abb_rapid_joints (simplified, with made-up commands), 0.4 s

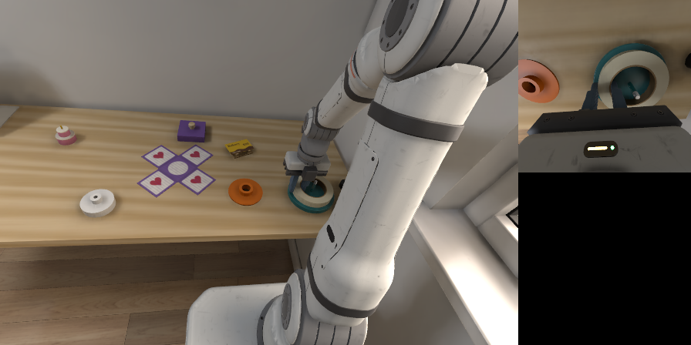R joints 11 11 133 0 36 -11, 417 -69 33, 0 0 -100, 0 -100 0, 22. Torso joints 397. Camera -52 179 579, 68 -18 -71, -12 -98 14
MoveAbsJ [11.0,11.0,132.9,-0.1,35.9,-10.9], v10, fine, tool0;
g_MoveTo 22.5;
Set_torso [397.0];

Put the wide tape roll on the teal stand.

MoveAbsJ [11.0,11.0,132.8,0.0,35.9,-10.7], v10, fine, tool0;
g_MoveTo 36.3;
